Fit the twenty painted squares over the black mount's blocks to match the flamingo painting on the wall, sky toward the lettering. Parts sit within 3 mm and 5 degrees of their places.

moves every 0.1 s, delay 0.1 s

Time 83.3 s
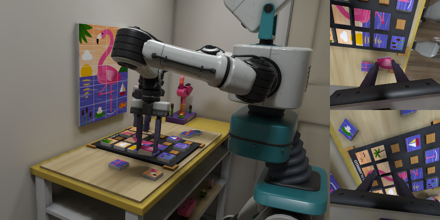C514 R477594552491599494559500419065e551515586 L488594491496599487595500470048e478505429

R501499518499506501500 L502499520500518500500
R501500519500507501500 L502499520500518500500
R501500519500507501500 L502499520500519501500
R501500518499506501500 L501499520501519501500
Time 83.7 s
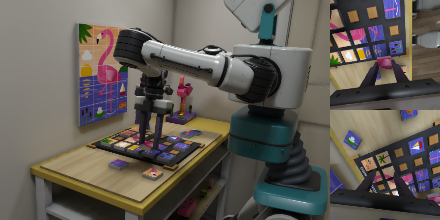C514 R478594560489599494550500414065e555515590 L489594499492599488583500444048e478505437

R501500518499506501500e507497507 L501499520501518500500
R500500518499506501500 L502500520500518500500
R500500519500506502500 L502500520500518500500
R501501519500507502500 L502500520500519500500
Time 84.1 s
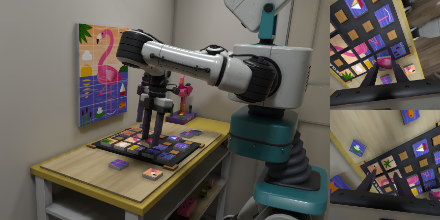C514 R478594567487599493543500410065e557515592 L489594507489599491566500425048e479506443

R501501518499507501500 L501500520501519500500
R500501518499506501500 L501500520501518500500e504499515
R500501518500506501500 L501500520500518500500
R501500519500506502500 L502500520500519500500
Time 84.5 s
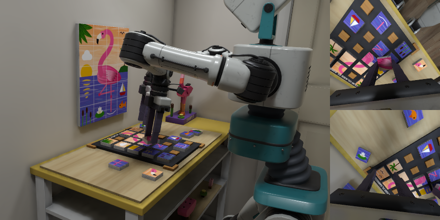C514 R478594576484599494534500406065e561515595 L490594516487599494542500409048e480507449

R501501518500506502500 L502501520501519500500
R501501518500506501500 L502501520501518500500
R500502518499507501500 L502501520500518500500
R500502519499507502500 L501501520500519500500
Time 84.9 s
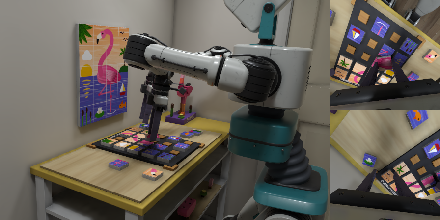C514 R478595584482598495525500403065e564516598 L490594525487599498515500401048e481508455

R501502519500506502500 L501501520501519500500
R501502518500506501500 L502502520501518500500
R501503518500506501500 L502502520500518501500e506501514
R501503518500506501500 L502502521500519501500e506501513
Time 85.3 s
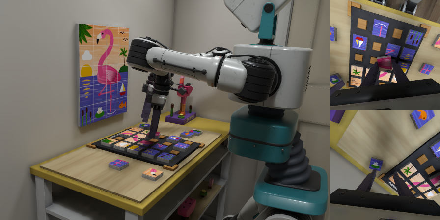C514 R478596593479598497514500401065e567517600 L491595535486599502482500402048e484510462

R501504519500507502500 L501503521501519500500e505505512
R500505518500506502500 L501505519501518500500e505506512
R500507515500505501500 L501506516500514500500
R500508511500504501500 L501508512500511500500
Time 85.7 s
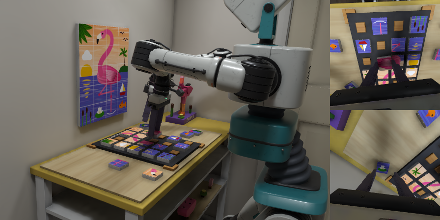C514 R479598601476597498505499400065e569519602 L492597543488599505457500410048e486513468

R500510506 L500511506501506500500
R500512502 L500512502
R500508499 L501507500
hold
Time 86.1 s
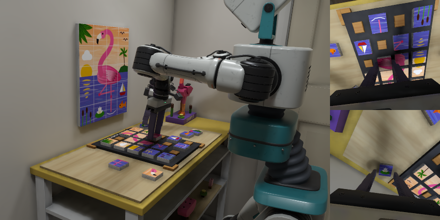C514 R479602602476597499503500400065e569521602 L492601545488599507452500412048e487516469

L500500499
hold
hold
hold
R500504500 L499503500499500500496
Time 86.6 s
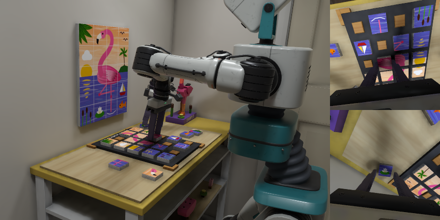C514 R479602602476597499503500400065e569521602 L492601545488599507452500412048e487516469

R500509501 L498506501499500500508
R500513500500501501500 L499509501
R500513500 L500510500
R500508500500500500500 L500508499
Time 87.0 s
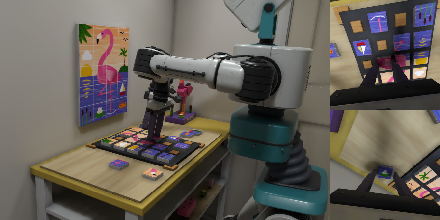C514 R479606602475597499502500400065e569522602 L492603545488599506452500412048e487517470

hold
hold
R500500500500500500482 L500507499500500500510
L500507499500500500507
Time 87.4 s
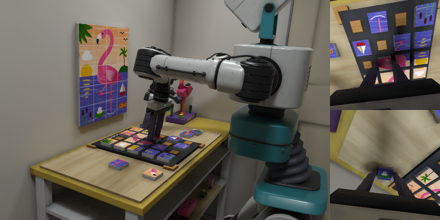C514 R479608602475597499503500400065e568524601 L492604545487599506452500412057e487517469

hold
hold
R500498501 L499498500
R500489500 L500489500
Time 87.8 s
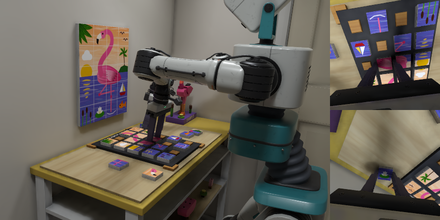C514 R479608602475597499503500400049e568523601 L492605545487599507452500412055e487518469

R500479499500499500497 L500480500
R502479494500495500500 L498481496500497499500
R505487489500490500500 L497488492499494499509
R506492484500486500500 L495492489499492499500
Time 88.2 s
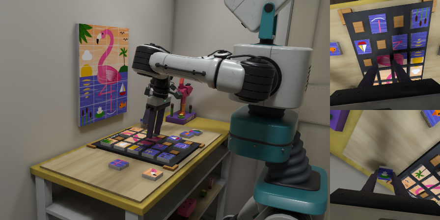C514 R480600600475597497511500401048e570520603 L491598543488599506456500410055e486514467

R508493480499483500500 L493494487499490499500e496493491
R508494477499481499500 L493496485500489499500e496491491
R509495478500481499500 L493496485500489499500e495495489
R509496478500482500500 L493497485499490499500
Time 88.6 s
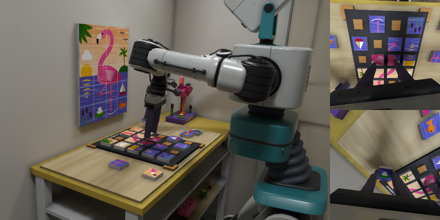C514 R483597590477597490537500407048e573519604 L488596537489599504471500404064e484511462

R509497478500482500500 L493498485499489499500
R508497478500481500500 L493498486500489499500
R508497478499481500500e499497500 L493498486500489499500e497499494
R509498478499482499500 L493498485499489499500e496497488
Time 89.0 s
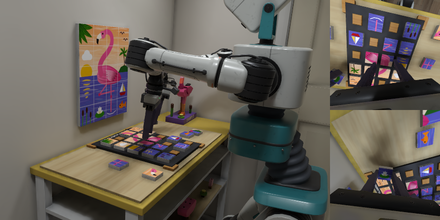C514 R487596582480597485559500419048e573519604 L485595531490599502486500401064e482511458

R508497478500482500500 L493498485500490499500e496496488
R508498478500481500500 L492499485500490499500
R509499478500481499500 L493499485500489499500
R509498478500482499500 L493499486500489499500
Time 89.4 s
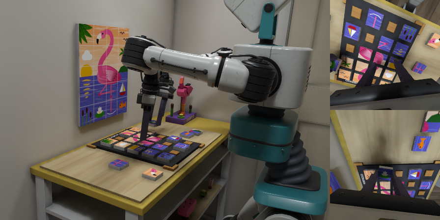C514 R491595571486597480582500442048e572518604 L482594524491600500504500400064e480510451

R509498478500482500500 L493499486500489499500
R508499479499481500500 L494500485500489499500
R508499478499481500500 L493500485500490499500
R508499478500482500500 L492500486500490499500
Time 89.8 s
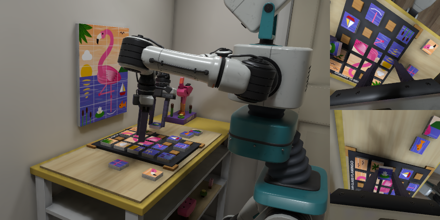C514 R495594561492597476595500468048e570518603 L478594518493600499521500402064e479510445

R509499478500482500500 L493500486500489499500
R509499478500481500500 L493500485500489499500
R509500478500481499500 L493500485500489499500
R508500478500482499500 L493501485500489499500
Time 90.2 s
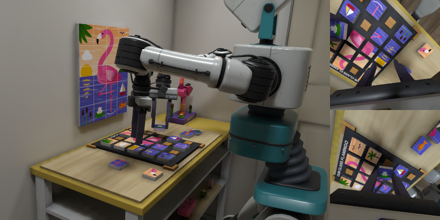C514 R499594552500597476600500496048e567519600 L475594511494600498537500407064e478510439

R508500478500482500500 L493501485500490499500
R509500478500482500500 L493501486500490499500e499498487
R509500479500482500500 L493501486500489499500e500496488
R508500479499481500500 L493501485500489499500
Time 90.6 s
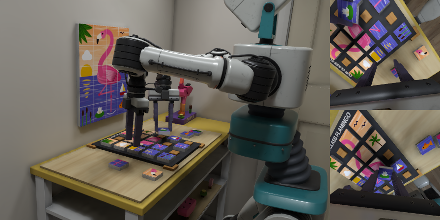C514 R503594542506597477597500524048e562519597 L472594505496600498552500414064e477509433

R508500478499481500500 L493501485500489499500
R509500478500482500500 L493501486501489499500
R509501478500482500500e487497488 L493502486501489499500
R508502479500481500500 L493503485500490499500
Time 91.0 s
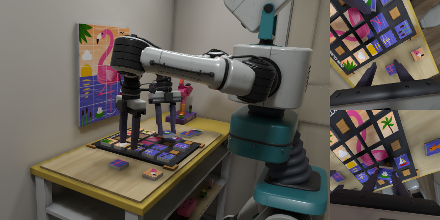C514 R506594533512597478588500548048e558520594 L470595499498600498564500423064e477510428

R508502479500481500500 L493503485500490499500
R509502478500482500500 L493503485501489500500
R508502478500482500500 L493503485501489500500
R508504478500482500500 L493505485500489499500
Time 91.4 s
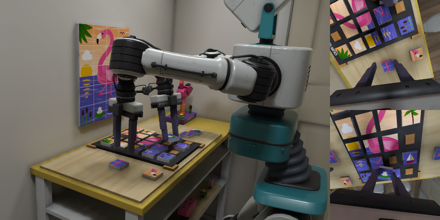C514 R510595522518597484568500573048e551520586 L466596491499600499577500436064e478511420

R508505479500482500500 L493506486500490499500
R507507483500485500500 L495507489501492499500
R506508487500489500500 L496509492501493500500
R503511493500494500500 L498511495
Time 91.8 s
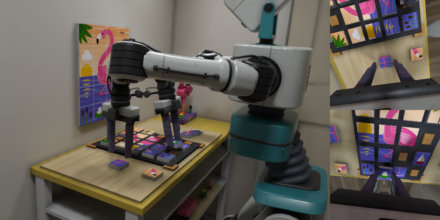C514 R514598515521597488549499587048e547521580 L464600486500600500585500447064e478513415

R501512498 L499512498
R500507500
L500502501
hold
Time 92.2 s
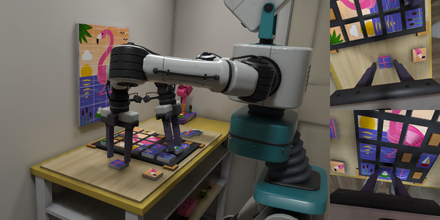C514 R514601514521597489548500588048e546523579 L463603486500600500585500448064e478514415

hold
R500504500 L500505500
R500507499500500501500 L501510500
R500509499 L501513500
R500511500 L500512500e499502505
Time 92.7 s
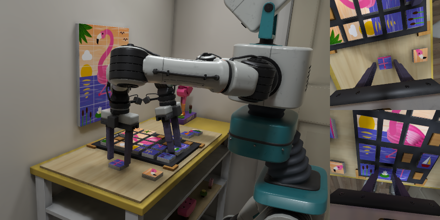C514 R514602514521597489548500588048e546524579 L464606486500600500585500448064e478516416

L500508500
R500509500
hold
R500507500500500500507 L499500500499500500482
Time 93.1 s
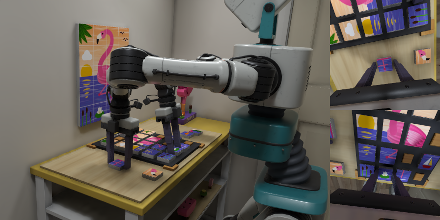C514 R514604514521597489548500588049e546525579 L464608486500600500585500448064e478516416

hold
hold
L500501500
hold
